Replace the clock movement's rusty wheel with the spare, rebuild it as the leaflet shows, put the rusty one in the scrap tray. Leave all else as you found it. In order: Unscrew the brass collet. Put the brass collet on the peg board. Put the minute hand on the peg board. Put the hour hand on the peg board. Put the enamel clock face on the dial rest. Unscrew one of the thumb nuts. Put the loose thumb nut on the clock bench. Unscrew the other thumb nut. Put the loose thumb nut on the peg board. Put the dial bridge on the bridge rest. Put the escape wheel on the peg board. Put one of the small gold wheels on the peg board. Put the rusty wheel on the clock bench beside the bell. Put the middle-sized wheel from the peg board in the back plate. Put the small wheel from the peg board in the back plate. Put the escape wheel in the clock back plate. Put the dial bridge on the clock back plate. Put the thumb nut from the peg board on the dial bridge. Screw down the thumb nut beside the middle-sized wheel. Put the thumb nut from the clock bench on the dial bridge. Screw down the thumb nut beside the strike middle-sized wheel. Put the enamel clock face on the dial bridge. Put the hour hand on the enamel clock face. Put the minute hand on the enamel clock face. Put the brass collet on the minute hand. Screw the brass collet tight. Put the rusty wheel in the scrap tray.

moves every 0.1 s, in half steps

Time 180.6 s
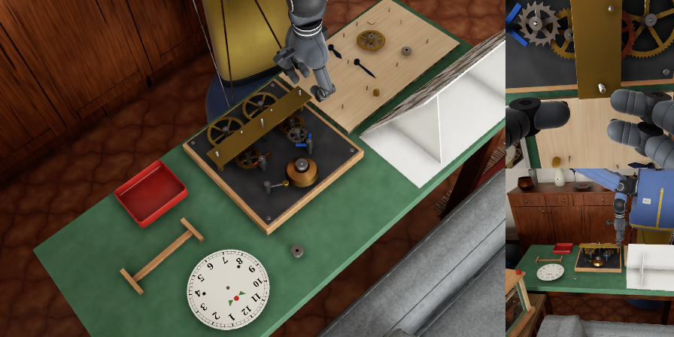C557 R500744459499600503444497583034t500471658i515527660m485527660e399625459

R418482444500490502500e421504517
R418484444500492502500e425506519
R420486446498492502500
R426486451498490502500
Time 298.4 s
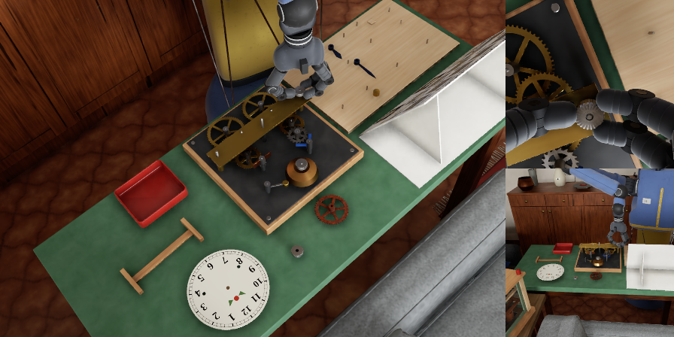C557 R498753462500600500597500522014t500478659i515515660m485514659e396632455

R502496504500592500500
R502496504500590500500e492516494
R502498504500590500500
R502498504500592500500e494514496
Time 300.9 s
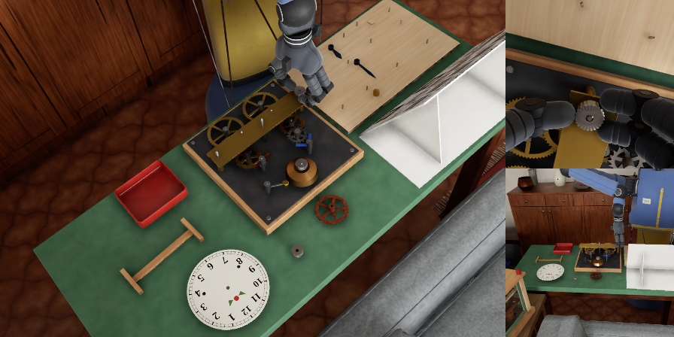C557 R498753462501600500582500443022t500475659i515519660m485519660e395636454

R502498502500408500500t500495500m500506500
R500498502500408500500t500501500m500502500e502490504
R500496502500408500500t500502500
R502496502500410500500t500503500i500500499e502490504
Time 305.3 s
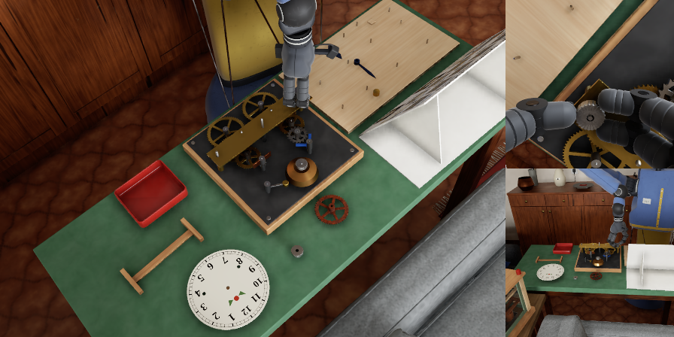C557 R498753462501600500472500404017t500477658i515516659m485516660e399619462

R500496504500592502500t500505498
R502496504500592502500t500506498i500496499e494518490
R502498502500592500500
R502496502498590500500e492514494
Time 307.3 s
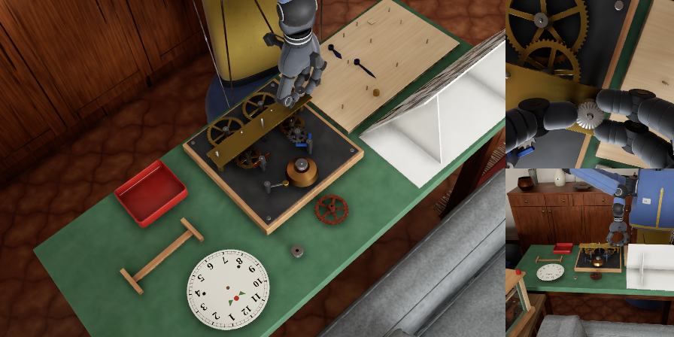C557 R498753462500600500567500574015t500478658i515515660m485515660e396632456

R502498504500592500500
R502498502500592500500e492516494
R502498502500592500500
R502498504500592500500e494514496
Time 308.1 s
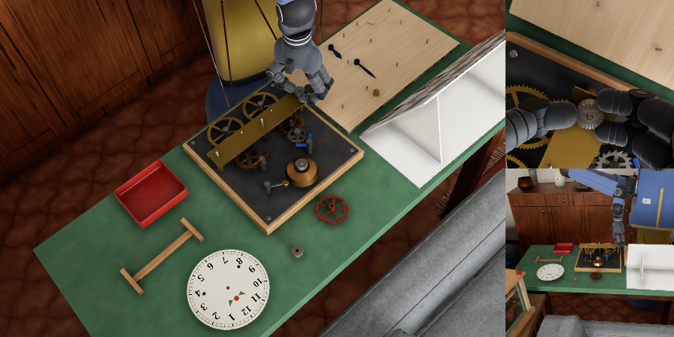C557 R498753462500600501583500444015t500478658i515515660m485515660e394638454

R502498504498578500500e496508498
R502498504498544500500
R502496504500514500500
hold
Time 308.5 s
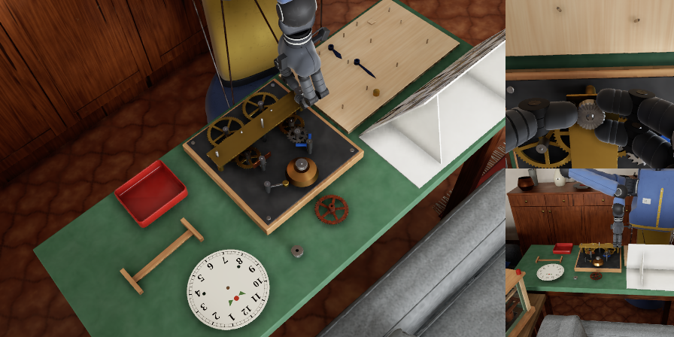C557 R498753462500600500557500418015t500478658i515515660m485516660e394638453

R502498502
Rt500504498i500497498m500498499
R502496502500496500500t500501500i500499500m500499500e500492504
R502496502500494500500t500499500i500501500m500501500e502482508
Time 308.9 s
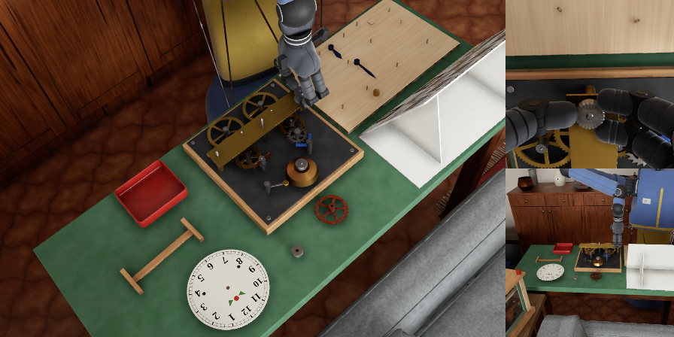C557 R498753462501600501558500418015t500478659i515515660m485516660e394637454

R502498502500492500500t500498500i500503500m500503500e504482508
R502498502500480500500t500496500i500504500m500504500e502482508
R500498502500446500500t500495500i500508500m500508500
R500498502500420500500e500492504
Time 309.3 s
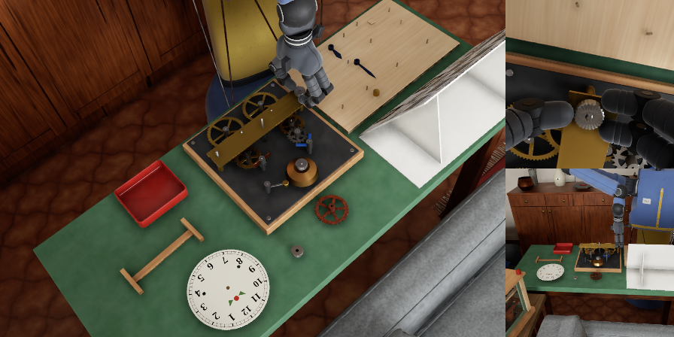C557 R498753462500600501579500439025t500473659i515521660m485521660e395633455

R500496502500410500500t500498500
R502496504500408500500m500503500e502490504
R500498504500408500500t500502500m500501500
R500498502500408500500e500490504
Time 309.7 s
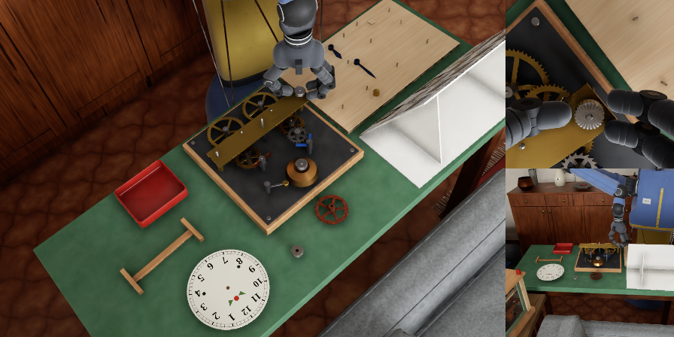C557 R498753462500600501600500505029t500473659i515524660m485525660e396630457

R500498502500410500500t500502500
R502496502500410500500
R502498502500412500500
R502498502500412500500
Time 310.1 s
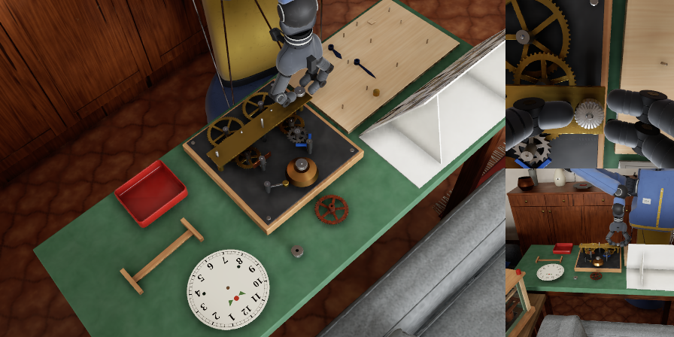C557 R498753462500600501579500561028t500474659i515524660m485525660e397628457

R500498502500410500500
R500496502500408500500
R502498504500408498500e500492504
R502498504500408498500
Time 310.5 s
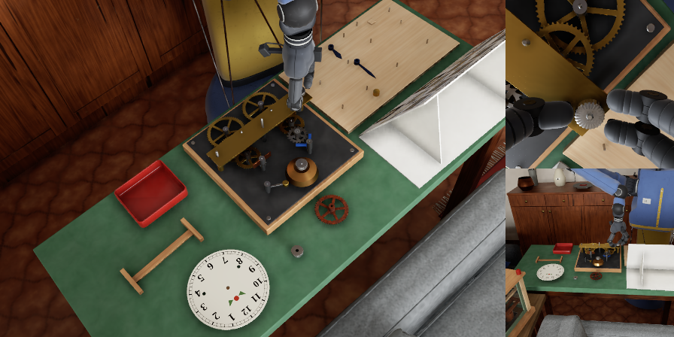C557 R498753462500600501521499598028t500474659i515524660m485525660e398626458

R502496502498408500500
R500498502498408500500e504490506
R500498502500408500500
R500496502500410500500e500490506
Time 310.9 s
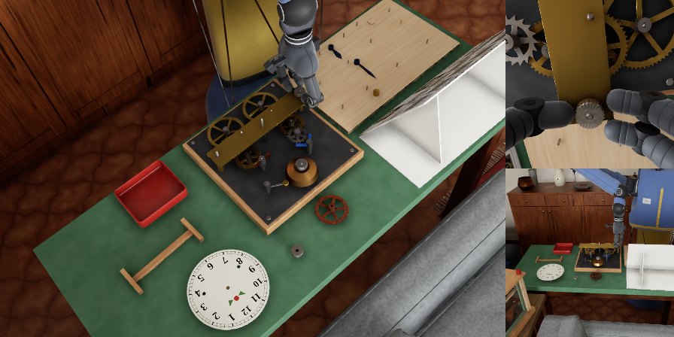C557 R498753462500600500444500583028t500474659i515524660m485525660e398624460

R502498502500410500500m500499500
R502498504500408500500e502488506
R500496502500408500500
R502496502500408500500e502490506
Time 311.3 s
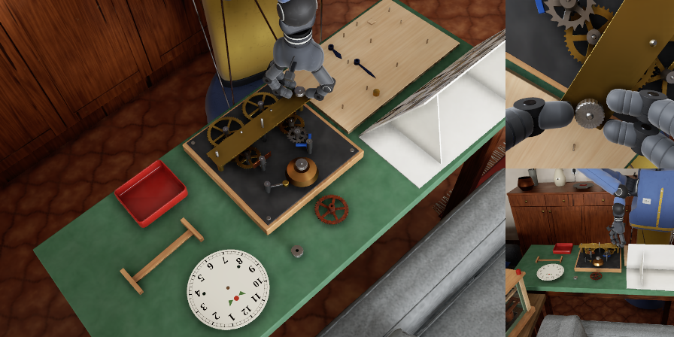C557 R498753462500600500406500535027t500474659i515524660m485524660e399620461

R502498502500408500500
R500498502500408500500e502490506
R500496502500410500500
R502496504500410500500e502488506
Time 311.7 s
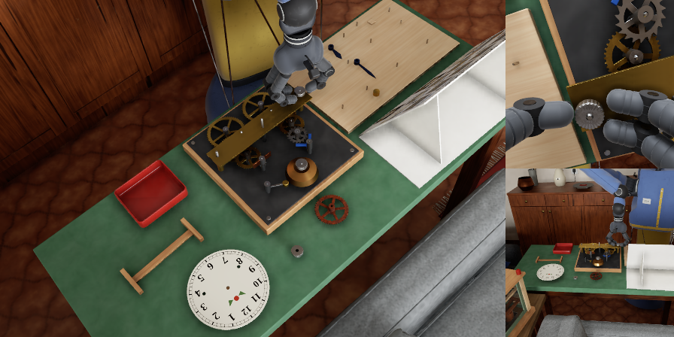C557 R498753462500600500409500458027t500474659i515524660m485524660e401617463

R500498504500408500500
R500498502500408500500e502488506
R502498502500408500500
R502496502500408500500e504488508
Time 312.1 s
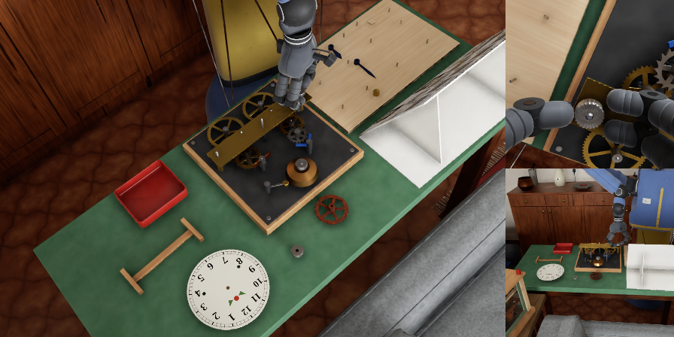C557 R498753462500600499451500413027t500474659i515524660m485524660e402614465

R502496502502410500500
R500498502502414500500e502490506
R500498502500444500500
R502496502500480500500
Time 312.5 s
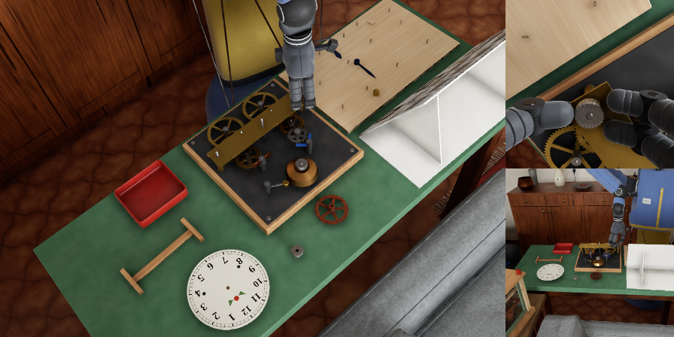C557 R498753462500600500509500400027t500474659i515524660m485524660e403611467

hold
R500498502
Rt500503500i500497500m500497500
R500498504498502500500t500505500i500495500m500495500e492512494
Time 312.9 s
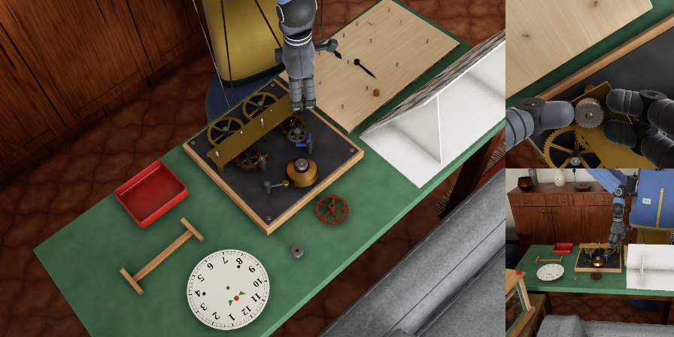C557 R498753462500600501509501400026t500475659i515524660m485523660e403611467

R502498504498504500500m500495500e487520487
R502498502500506500500t500499500i500495500m500495500e487526483
R502498500500506500500i500495500m500495500e487526483
R502498502500504500500i500495500m500495500e490518490
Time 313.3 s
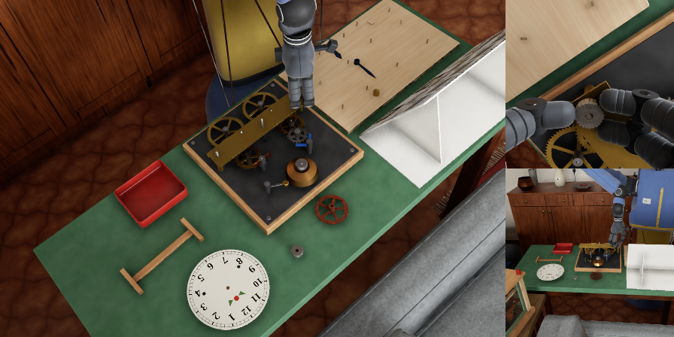C557 R498753462501600500505500400019t500476659i515517660m485517660e401615464

R502496502500504500500i500495500m500495500
R502496504500506500500t500501500i500499500m500499500
R502498504500510500500t500504499i500499499m500499499
R500498504500540500500t500506498i500498498m500498498
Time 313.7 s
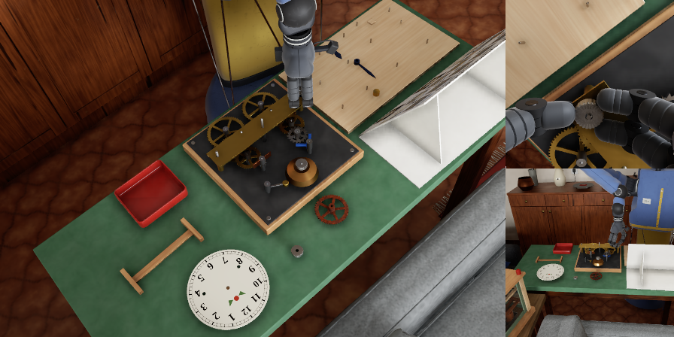C557 R498753462501600500500500400017t500476659i515515660m485516661e401616464

R500498504500576500500t500507497i500496497m500496497
R502498502500592502500i500496498e496516490
R502498502500596502500t500506498i500495498m500495498
R502496502498596500500e494514494
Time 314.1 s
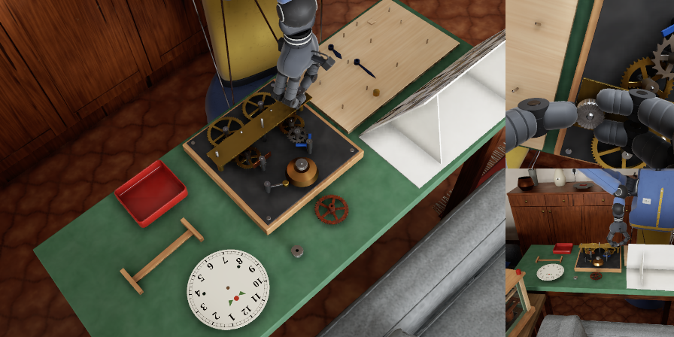C557 R498753462500600500432500426014t500478658i515515660m485515659e400620462

R502496502498596500500
R502496502500594500500
R502498502500592500500e494518490
R500498502500592502500
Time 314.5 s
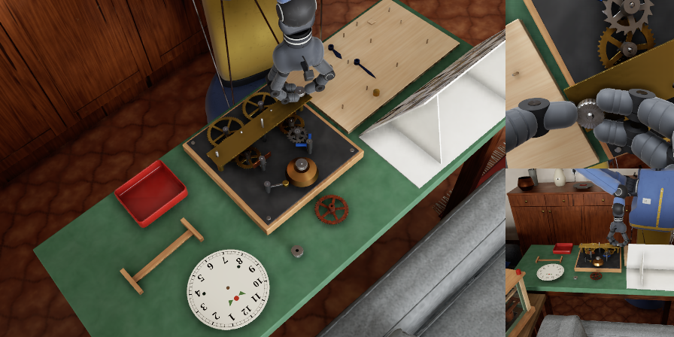C557 R498753462500600500401500489014t500478659i515515660m485515660e398623460

R500498502500594502500e496514492
R502498502500596500500
R502496502498596500500e492518492
R500496502500596500500
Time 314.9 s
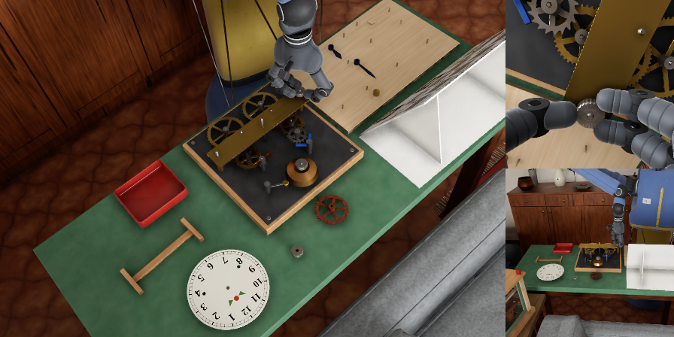C557 R498753462500600500419500559014t500478659i515515660m485515660e398626459

R500498502500596502500e496514494
R502498502500594502500
R502496504500592500500e494516494
R500498504500590500500
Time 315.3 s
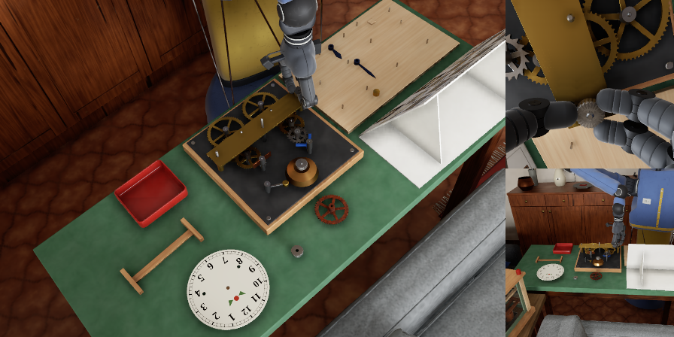C557 R498753462500600500470500595014t500478659i515515660m485515660e397629457

R500498504500590500500e500498502
R502496502500592500500
R502496504500594502500e498508496
R500498502500596502500
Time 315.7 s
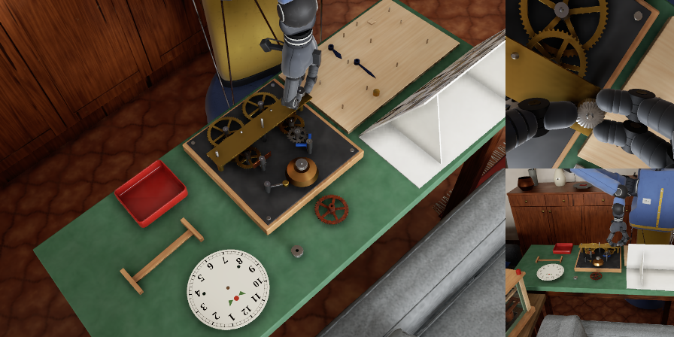C557 R498753462500600501548500588014t500478659i515515660m485514660e397629457

R502498504500596500500e494516494
R502496504498594500500
R502498504500592500500
R502498504500592500500e492516494
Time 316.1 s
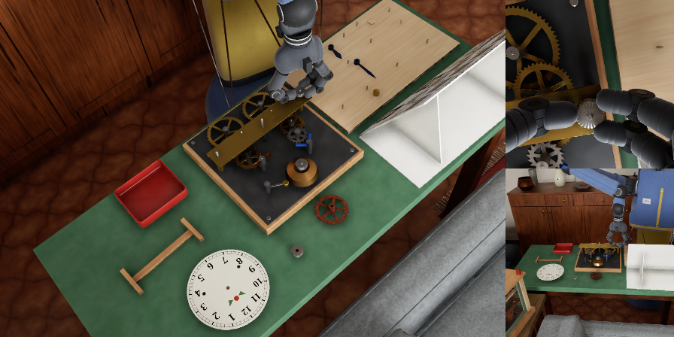C557 R498753462500600501594500534014t500478659i515515660m485514660e396632456

R502496504500592500500
R502496504500592500500e494514496
R502498502500590500500
R502498504500590502500
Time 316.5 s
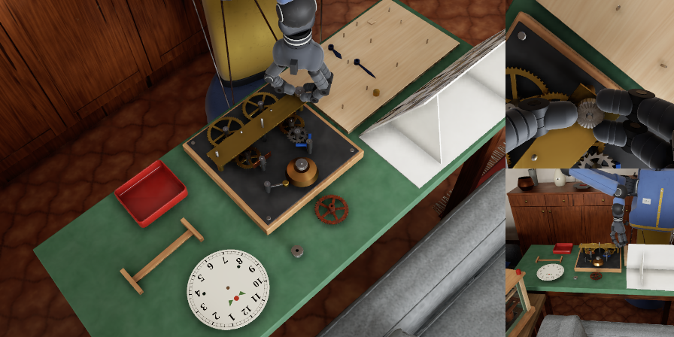C557 R498753462500600501594500465014t500478659i515515660m485514660e395635455

R502498504500592500500e496512496
R502498502500592500500
R502496504498574500500
R502496502498536500500
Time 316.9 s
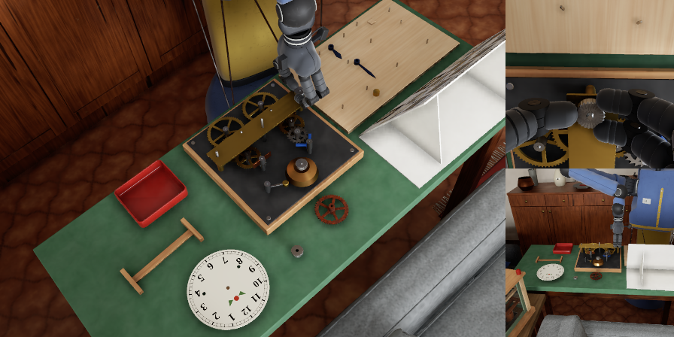C557 R498753462500600500558500419014t500478659i515515660m485514660e394637454

R502498502500508500500
Rt500506496m500496499
R502496502500500500500
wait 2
R502496504500498500500t500504498i500497499m500498499
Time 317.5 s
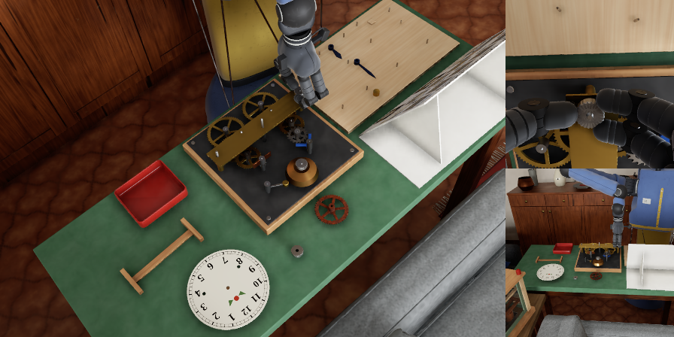C557 R498753462501600500557500418014t500478659i515515660m485514660e394637454

R502496504500494500500t500501500i500499500m500499500
R502496502500492500500t500499500i500501500m500501500
R502498504500484500500t500497500i500503500m500503500
R502498504500454502500t500496499i500504499m500504499e502492502
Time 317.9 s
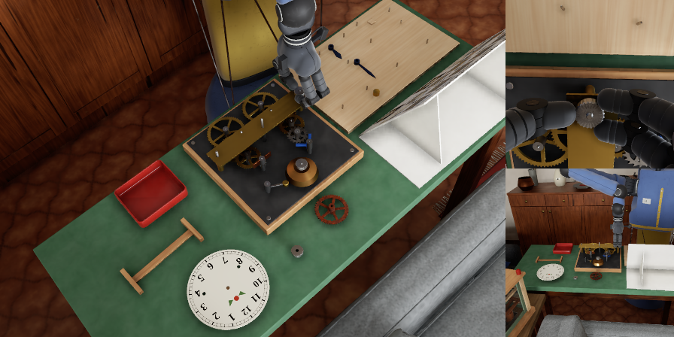C557 R498753462501600500563500422017t500476659i515516661m485515660e394637454

R502498502500422502500t500494500i500508500m500509500
R502498502500408500500t500497500i500507500m500510500e500492504
R500498502500406500500t500501500i500505500m500506500
R500496504500408500500m500503500e500490504
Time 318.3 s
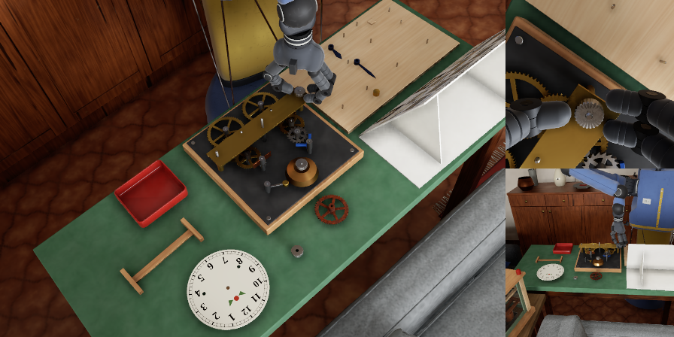C557 R498753462500600501597500477030t500472659i515524660m485525660e395635455

R502498504500408500500
R502498502500406500500m500499500e500490504
R500498502500406500500
R500496502500406500500e498490504
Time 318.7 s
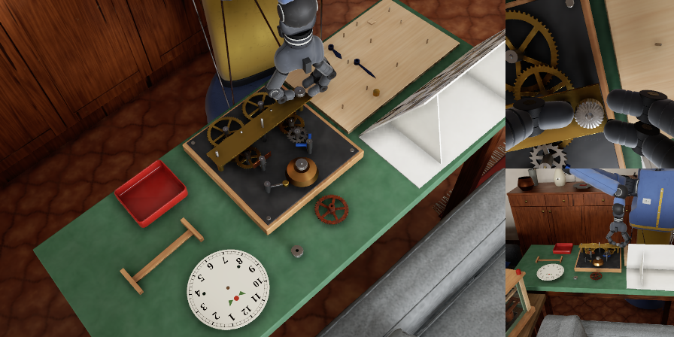C557 R498753462500600500588500547027t500474659i515524660m485524660e396632456

R502496502500408500500
R502498502500408500500e502490504
R500498502500406500500
R500496504500406500500e500492504
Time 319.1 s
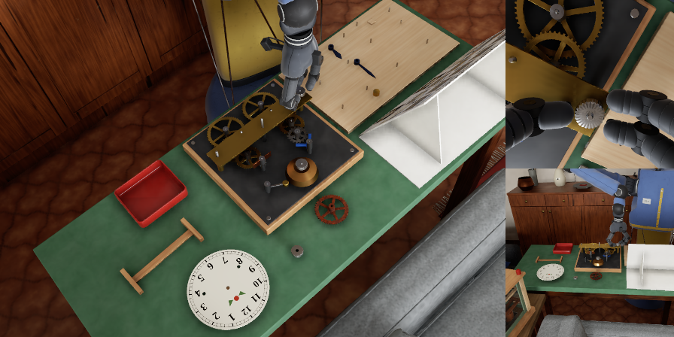C557 R498753462500600500536500593027t500474658i515524660m485524660e397629457

R502498504500408500500e502490504
R502498502500408500500
R500498502500406500500e500488506
R500496502500406498500
